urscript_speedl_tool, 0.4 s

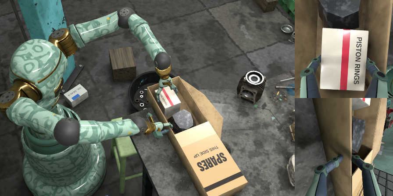R 110 1105 651, 70 64 31, 59 -77 26, 4, tips 0 -6 96, 0 9 97. L 109 1108 809, 16 94 -30, -91 3 -41, 69, tips 0 40 97, 0 -40 97. Camera 1181, 2 81 59, 100 -2 0

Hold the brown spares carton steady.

speedl(in_tool([0.000, 0.000, 0.000, 0.00, 0.00, 0.00]), a=5) # right
rq_move(255) # right
set_thumb([0.000, 0.000, 0.000]) # right
set_index([0.000, 0.000, 0.000]) # right
speedl(in_tool([-0.003, -0.001, 0.008, 0.00, 0.00, 0.00]), a=5) # left
rq_move(18) # left
set_thumb([0.000, 0.045, -0.003]) # left
set_index([0.000, -0.065, -0.001]) # left
